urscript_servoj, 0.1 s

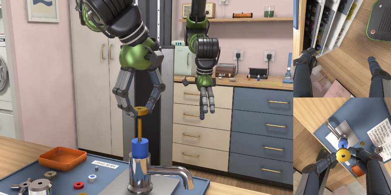R joints -15 47 48 39 -106 79, 663 7 212, 0 0 -100, 56 -83 0, 26, tips 0 -21 145, 12 23 146, -12 23 146. L joints 0 -39 129 0 -104 0, 253 220 84, 44 0 -90, -90 0 -44, 126, tips 0 75 145, 12 -74 147, -12 -74 147. Torso joints 779. Base. Camera 1268 41 375, -97 -3 -22, -3 100 0
servoj([-0.2654, 0.8166, 0.8464, 0.6867, -1.8516, 1.3739]) # right
rq_move(202) # right
set_thumb([0.000, -0.021, 0.145]) # right
set_index([0.012, 0.023, 0.146]) # right
set_middle([-0.012, 0.023, 0.146]) # right
servoj([-0.0056, -0.6765, 2.2443, 0.0030, -1.8092, 0.0057]) # left
rq_move(0) # left
set_thumb([0.000, 0.075, 0.145]) # left
set_index([0.012, -0.074, 0.147]) # left
set_middle([-0.012, -0.074, 0.147]) # left
set_torso([0.779])
set_base([0.000, 0.000, 0.0000])

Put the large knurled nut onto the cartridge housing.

servoj([-0.2652, 0.8173, 0.8421, 0.6879, -1.8477, 1.3731]) # right
rq_move(232) # right
set_thumb([0.000, -0.008, 0.140]) # right
set_index([0.012, 0.012, 0.143]) # right
set_middle([-0.012, 0.012, 0.143]) # right
set_base([0.000, 0.000, 0.0001])
